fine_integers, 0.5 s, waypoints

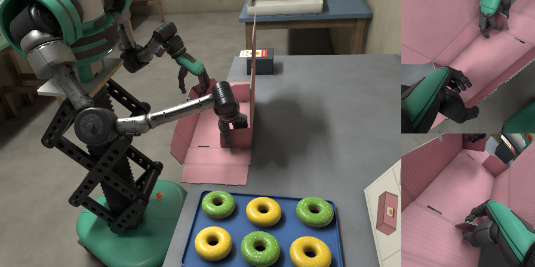R 491 -161 824, 1 -11 -99, 4 99 -11, 24, tips 15 42 122, 21 54 121, 2 108 126, -12 109 120, -28 79 109. L 338 53 888, -15 1 -99, -98 10 15, 45, tips 15 -17 124, 21 -76 125, 4 -77 125, -12 -77 121, -28 -78 110. Base. Camera 625 -989 1442, -21 80 -56, 98 19 -10
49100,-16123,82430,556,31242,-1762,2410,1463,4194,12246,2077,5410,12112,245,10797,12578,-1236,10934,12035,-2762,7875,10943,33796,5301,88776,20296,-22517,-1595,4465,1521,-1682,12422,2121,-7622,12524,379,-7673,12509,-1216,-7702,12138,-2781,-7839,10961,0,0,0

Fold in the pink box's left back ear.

48927,-16110,81346,505,31379,-2305,924,1777,5370,11789,2090,4626,11802,223,11138,12543,-1231,10953,12029,-2751,7928,10944,34057,5175,85802,20211,-22431,-1734,4502,1600,-1669,12503,2125,-7633,12526,376,-7669,12511,-1215,-7711,12139,-2778,-7852,10960,4,0,-1
